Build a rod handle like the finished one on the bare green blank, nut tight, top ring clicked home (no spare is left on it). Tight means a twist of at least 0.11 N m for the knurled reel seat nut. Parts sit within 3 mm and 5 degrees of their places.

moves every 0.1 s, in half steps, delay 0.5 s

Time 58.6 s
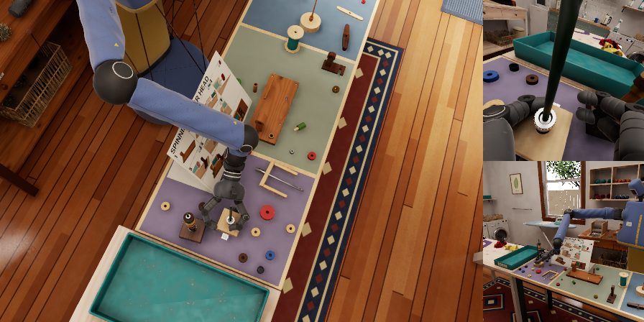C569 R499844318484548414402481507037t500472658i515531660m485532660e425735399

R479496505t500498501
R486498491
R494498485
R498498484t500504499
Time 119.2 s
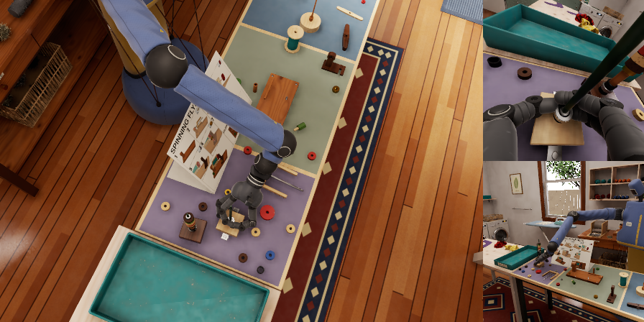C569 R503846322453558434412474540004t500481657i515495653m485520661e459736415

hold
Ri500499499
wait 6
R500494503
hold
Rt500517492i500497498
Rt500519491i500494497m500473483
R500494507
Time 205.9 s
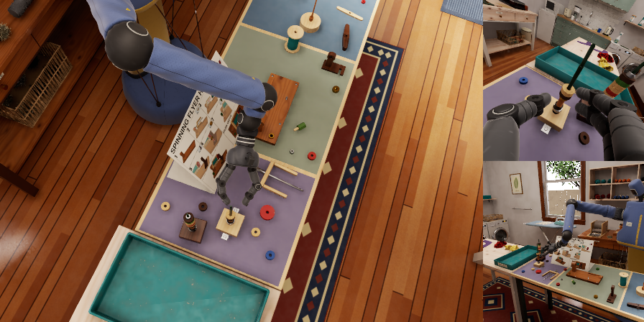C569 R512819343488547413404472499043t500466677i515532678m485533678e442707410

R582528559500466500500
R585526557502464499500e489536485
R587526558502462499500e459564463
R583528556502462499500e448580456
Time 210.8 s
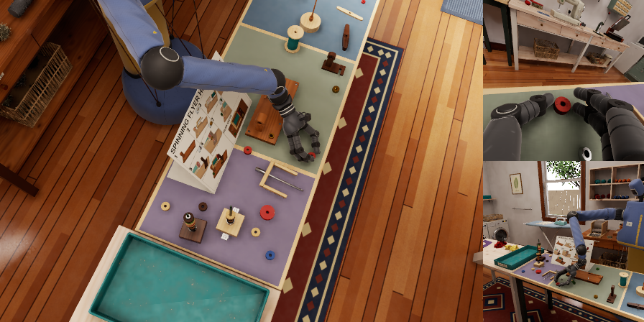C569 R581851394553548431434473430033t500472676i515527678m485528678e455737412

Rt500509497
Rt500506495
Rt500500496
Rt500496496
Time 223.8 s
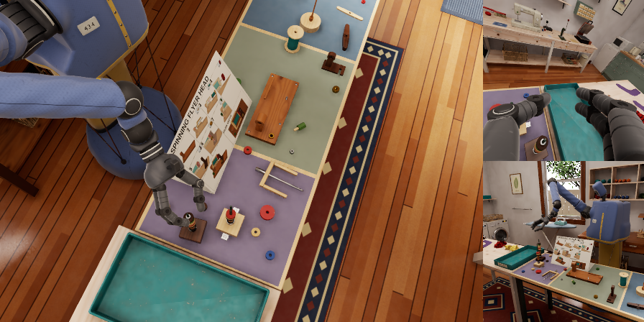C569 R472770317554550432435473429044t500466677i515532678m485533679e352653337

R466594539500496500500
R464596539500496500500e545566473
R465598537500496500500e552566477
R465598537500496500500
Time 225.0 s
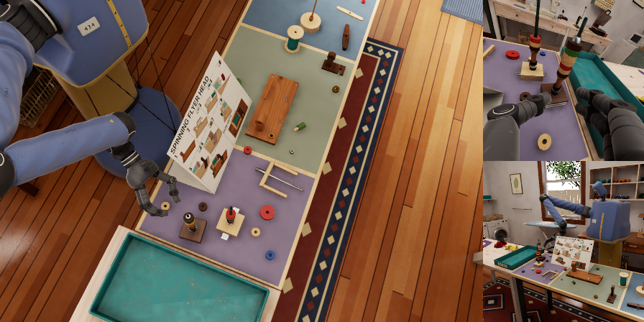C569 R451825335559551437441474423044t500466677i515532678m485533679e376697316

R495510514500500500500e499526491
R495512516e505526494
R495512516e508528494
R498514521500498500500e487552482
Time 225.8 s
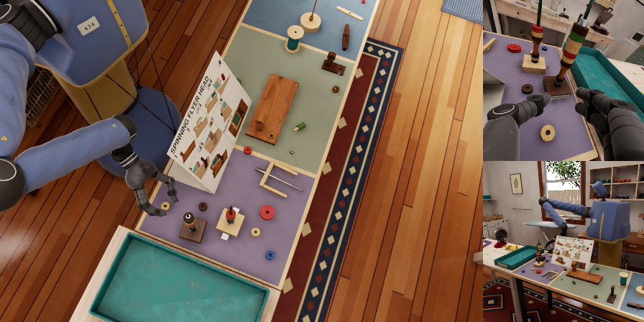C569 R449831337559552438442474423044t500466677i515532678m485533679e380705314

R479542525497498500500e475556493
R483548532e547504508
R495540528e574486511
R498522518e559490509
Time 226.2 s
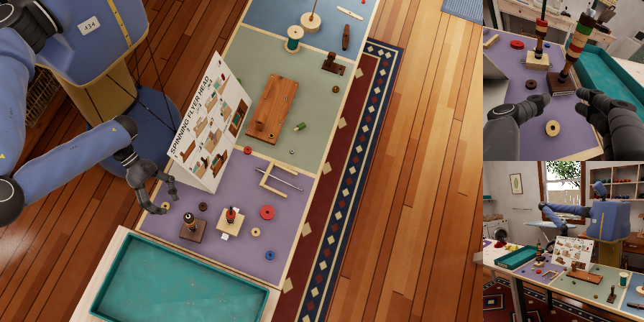C569 R448835339559552439443474422044t500466677i515532678m485533679e364729306

R498508514e537494507
Re522492506
R499496508e519494506
Re518494504
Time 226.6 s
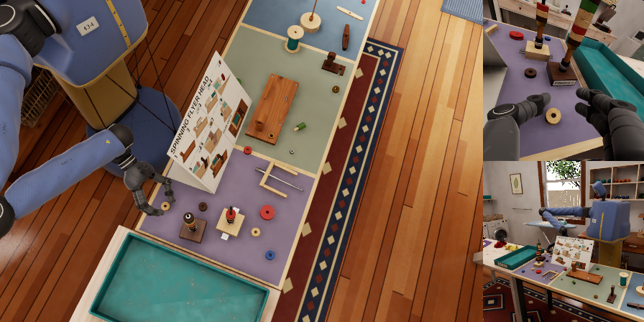C569 R445844341560551439443473422044t500466677i515532678m485533679e363735305

Re516494505
Re515496504
Re515496504
Re515494504
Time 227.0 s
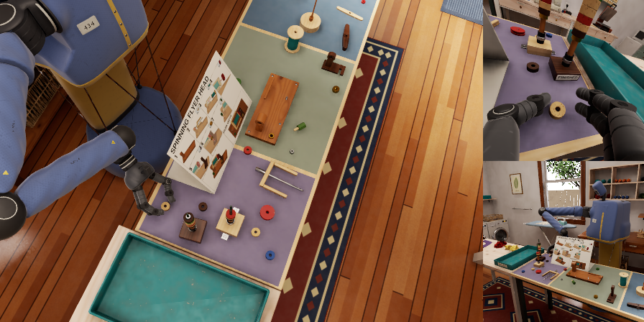C569 R444846341560552439443474422044t500466677i515532678m485533679e366735306

Re516496505
hold
hold
R500498510t500503499i500499500m500497499
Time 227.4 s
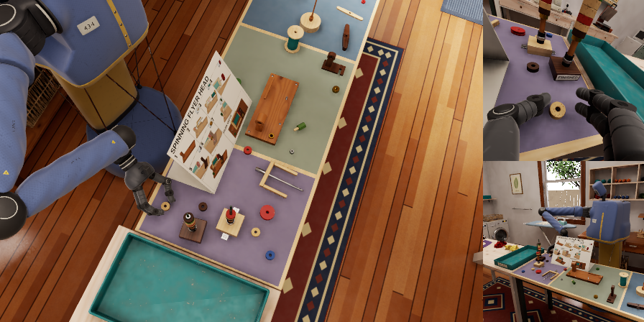C569 R445846341560552439443474422044t500466677i515532678m485533679e366735306

R501502512t500510497i500493498m500492498
R499506513t500503499i500498499m500497499
R499506513t500509497i500492498m500492498
R499506513t500498502i500500501m500500501
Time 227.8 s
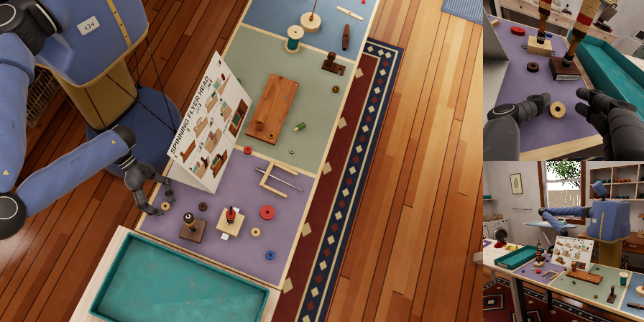C569 R445846341560552439443474422044t500466677i515532678m485533679e366735306

R501506512t500505500i500496500m500496500
R501508512t500496502i500502501m500503501
R500508510i500502501
R499508508
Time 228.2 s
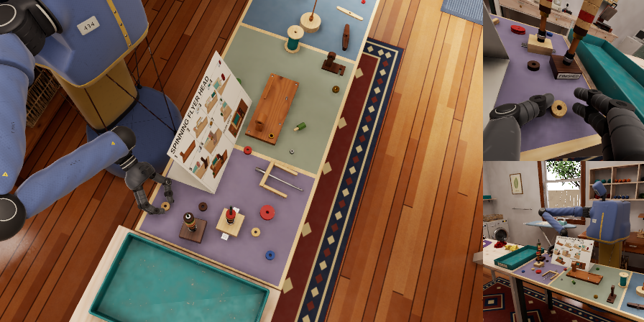C569 R445848342560552439443474422032t500473675i515527677m485527677e364738305

R500496507
Rt500497501
Rt500497501
hold
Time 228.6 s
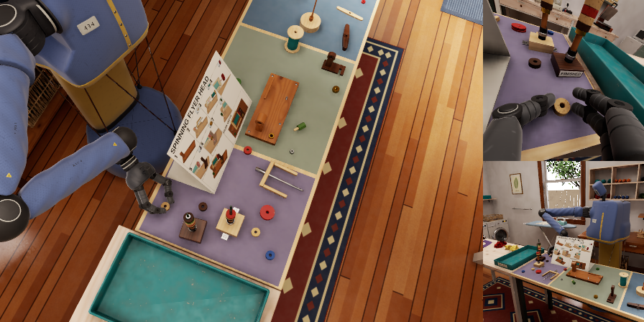C569 R445850343560552439443474422032t500473676i515527678m485527678e367740306

hold
hold
Rt500497500
R500498507t500497501
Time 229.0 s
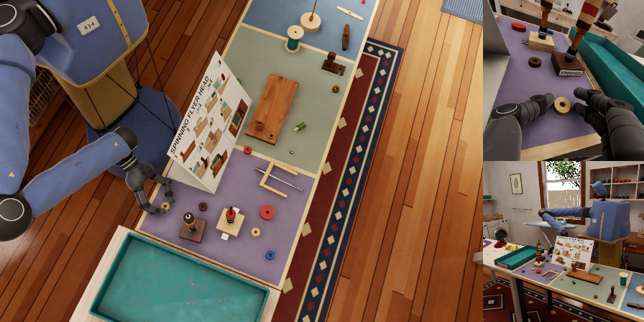C569 R445850343560552439443474422033t500472676i515528678m485528678e367739306

R500502507
Rt500497501
hold
Rt500495501
hold
R499500506498500501500t500500501m500492501
Rt500509501
Rt500510501m500491501
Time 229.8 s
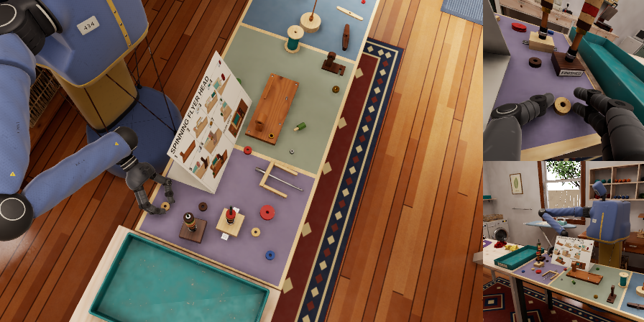C569 R445850343560551439443474422033t500472676i515528678m485528678e368739306

Rt500509500m500490499
hold
Rm500487497
hold
Rm500488497
hold
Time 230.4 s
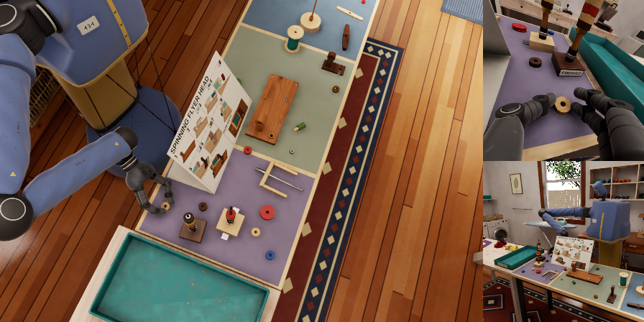C569 R445850343560551439443474422026t500477678i515528678m485524680e368740306

hold
R499486506
R501468504
R504444499
R505432496e448464493
R509446499500502500500e453476500
R504470502e474488499
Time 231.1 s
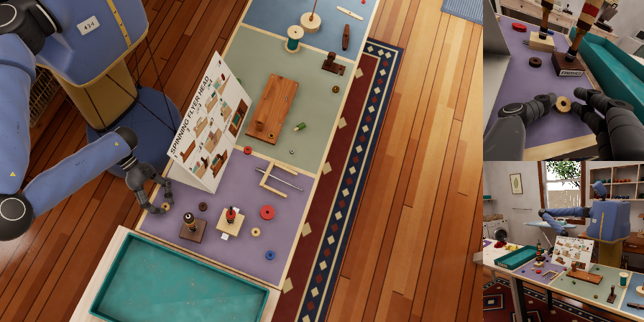C569 R445850343560551439443473422026t500477678i515528678m485523681e366740306

R506480505e496490498
R508486511e471512501
R507486513e434538498
R501482509e413552499
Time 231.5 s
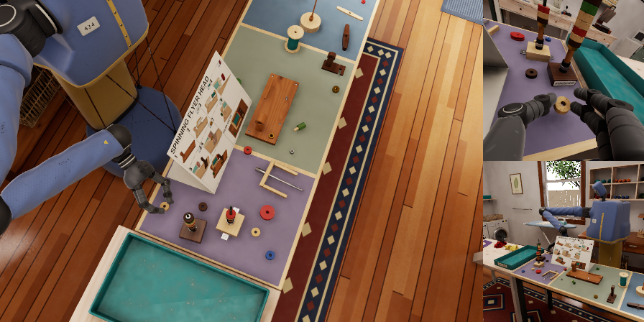C569 R446838340559552438443474422026t500477678i515528678m485523681e353735304

R501478504e428542503
R503478508e497512500
R507480510500500500500e559488497
R511476505500502500500e585474498
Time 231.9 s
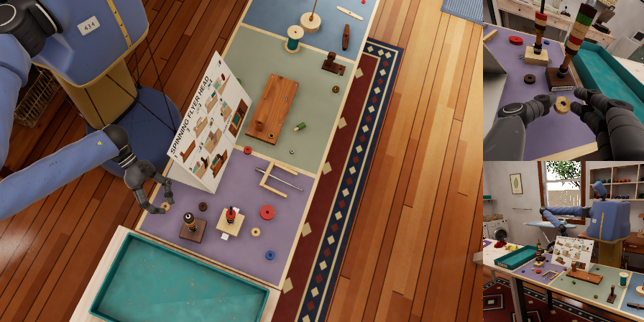C569 R447836339559552438442473423026t500477678i515528678m485523681e344738304

R511478505e598452503
R510484507e605418513
R506482501e610390519
R501466484497506500500e566384524
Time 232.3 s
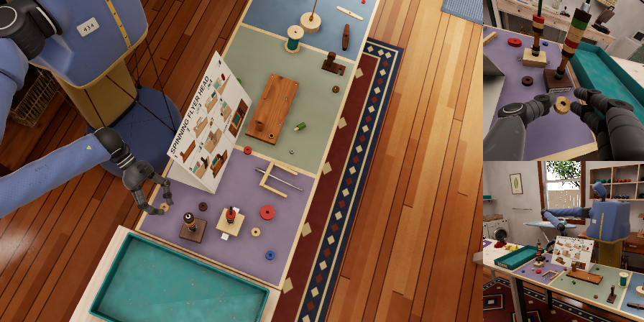C569 R447833338560552439443474422026t500477678i515528678m485523681e341742304

R508434470498508501500e475406513
R515410467500508503500e422432505
R518402467500506503500e416452504
R522402469500506500500e426456507
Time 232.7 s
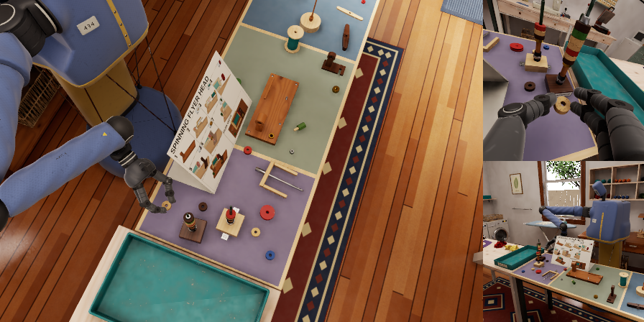C569 R449830338560552439443474422026t500477678i515528678m485523681e363725306

R525402467500506500500e431458510
R525402467500506500500e437462511
R523402466500506500500e441468511
R521402465499506498500e451470511
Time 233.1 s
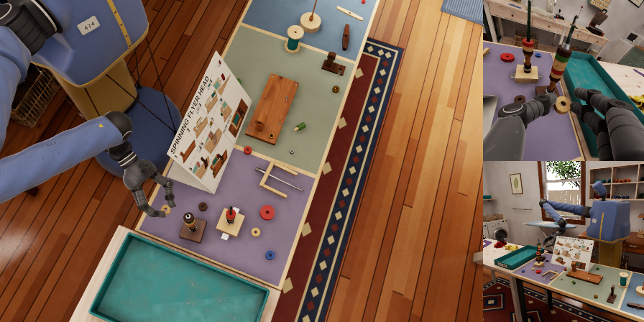C569 R451813330556551435439473425026t500477678i515528678m485523681e355708309

R523404466499506498500e459470512
R533410474500508500500
R553424489498512501500
R567452508497514500500
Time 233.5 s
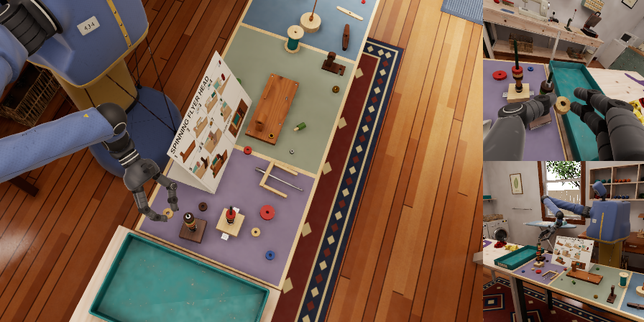C569 R457790321553552433435473429026t500477678i515528678m485523681e344697312

R563492526497512500500e618452531
R551522537498510501500e625452540
R545532542498510501500e630448550
R546536543499510498500e631456556
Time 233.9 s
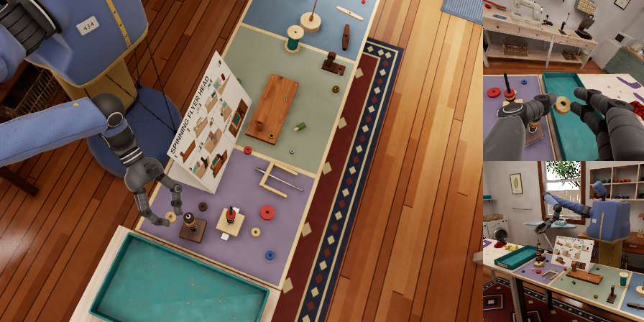C569 R464774315549552430431474432026t500477678i515528678m485523681e346686316

R544540544500508500500e625468560
R555540542500510500500e626480562
R576536537500512500500e631494566
R583526526501512502500e616492569
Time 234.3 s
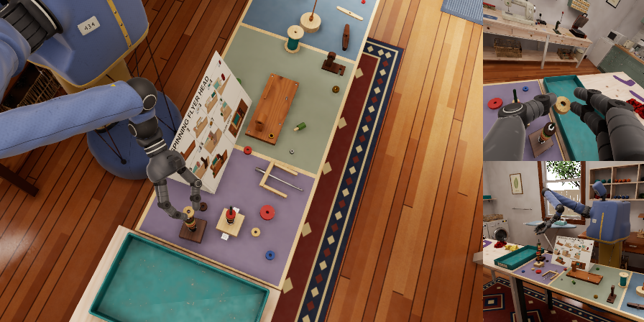C569 R478778322543551425426473439026t500477678i515528678m485523681e373674325

R579508510500510500500e585474574
R562494500500506500500e555464569
R542488497e530474545
R522488496500500500500e511492515
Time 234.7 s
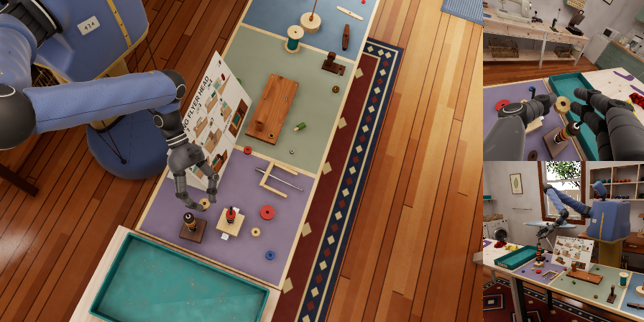C569 R492787330537551422421473445026t500477678i515528678m485523681e403668341

hold
R501498502
hold
R501496504500500500500
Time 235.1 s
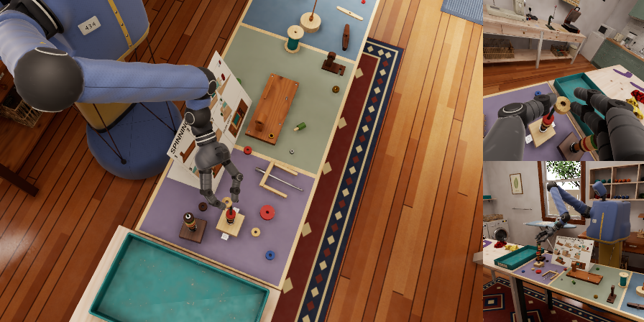C569 R503787330533551421419473449026t500477678i515528678m485523681e417662356

R500500503
R500510497
R499518496
R500520500
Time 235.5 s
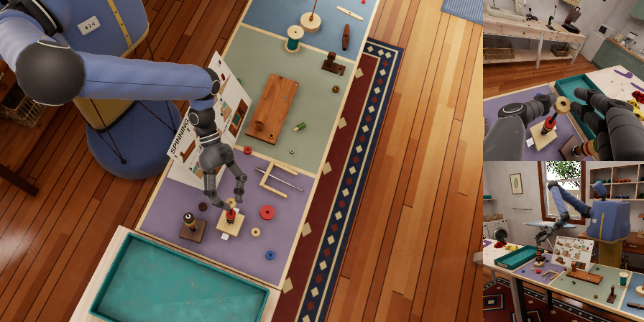C569 R504787329533551421419473448026t500477678i515528678m485523681e418661357

R500524503
R501528504
R500534503
R500538503
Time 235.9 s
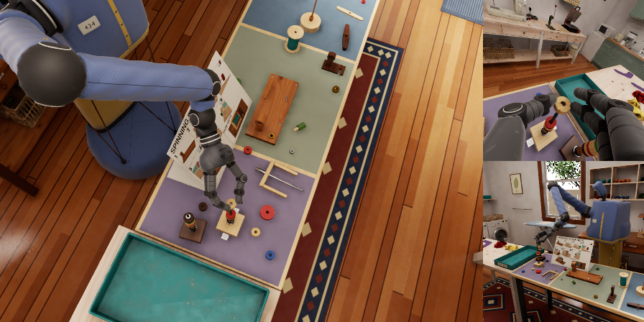C569 R504789328533551421419473449026t500477678i515528678m485523681e419663356

R500542503
R500546503
R498548504e528538497
R500546503e526536498
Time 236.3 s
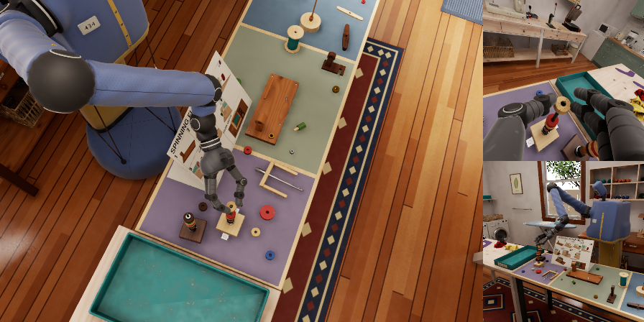C569 R505796328533551421419473449026t500477678i515528678m485523681e422668355

R500538503
R500526503
R498514504
hold
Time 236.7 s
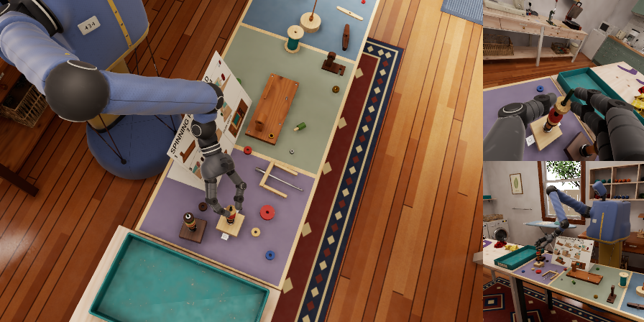C569 R504807328533551421419473449026t500477678i515528678m485523681e428675354

hold
hold
hold
hold
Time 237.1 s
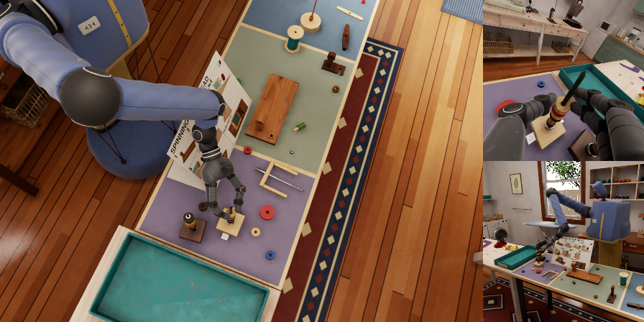C569 R504813328533551421419473449026t500477678i515528678m485523681e431680354

hold
hold
hold
hold
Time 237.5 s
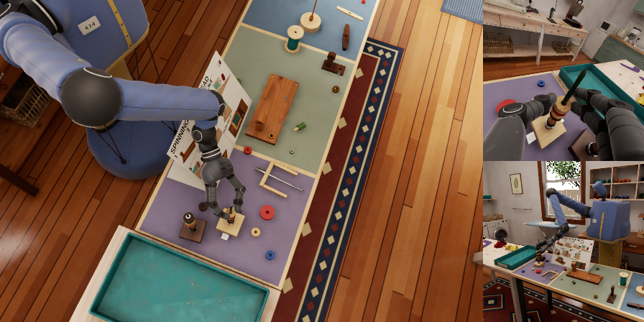C569 R504813328533551421419473449026t500477678i515528678m485523681e431680354

hold
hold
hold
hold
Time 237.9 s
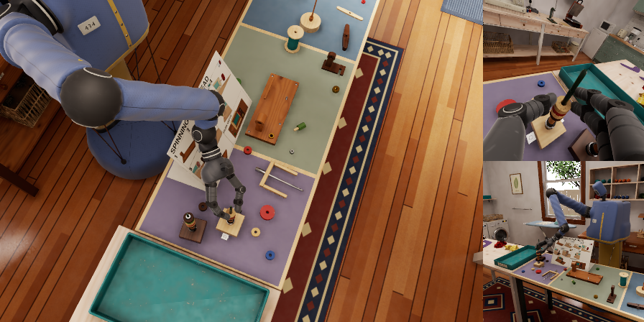C569 R504813328533551421419473448026t500477678i515528678m485523681e431680354

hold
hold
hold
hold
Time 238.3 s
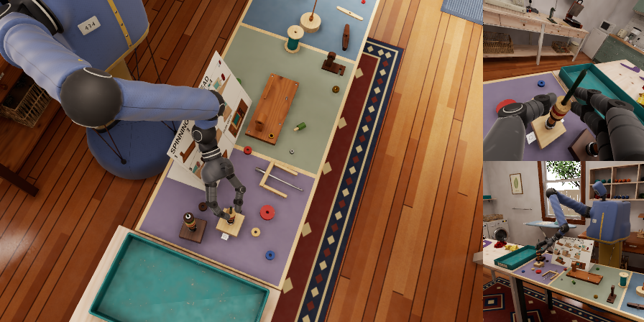C569 R504813328533551421419473448026t500477678i515528678m485523681e431680354

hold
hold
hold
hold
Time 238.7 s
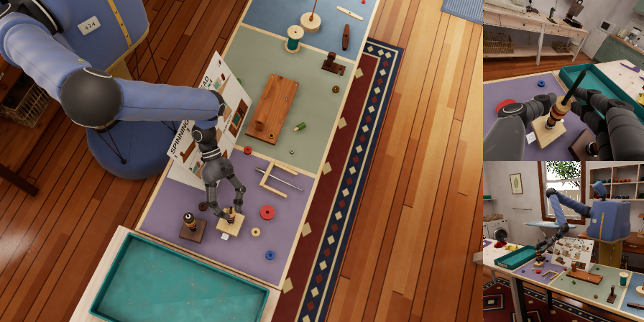C569 R504813328533551421419473448026t500477678i515528678m485523681e431680354

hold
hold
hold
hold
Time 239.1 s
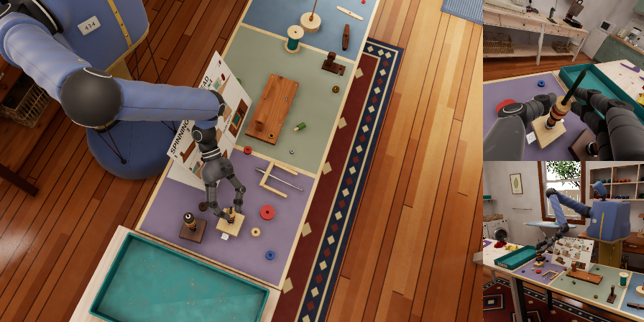C569 R504813328533551421419473448026t500477678i515528678m485523681e431680354

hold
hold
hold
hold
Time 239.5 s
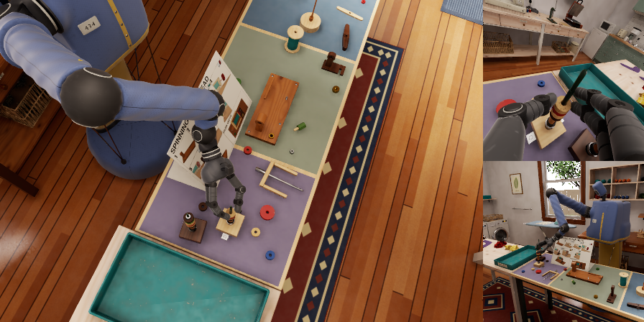C569 R504813328533551421419473448026t500477678i515528678m485523681e431680354

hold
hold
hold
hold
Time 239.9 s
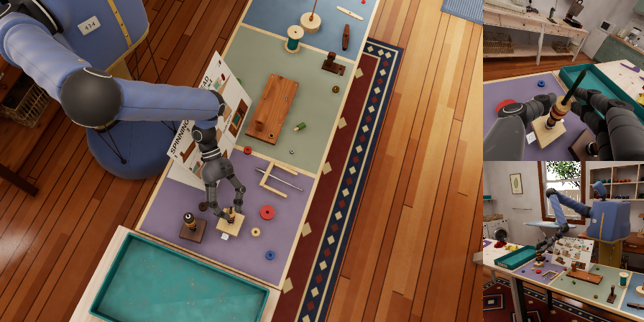C569 R504813328533551421419473449026t500477678i515528678m485523681e431680354

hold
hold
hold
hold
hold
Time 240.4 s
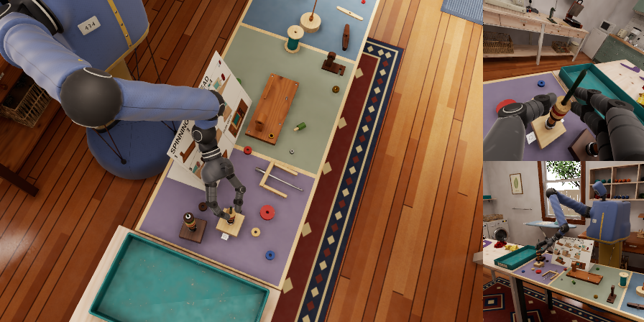C569 R504813328533551421419473448026t500477678i515528678m485523681e431680354

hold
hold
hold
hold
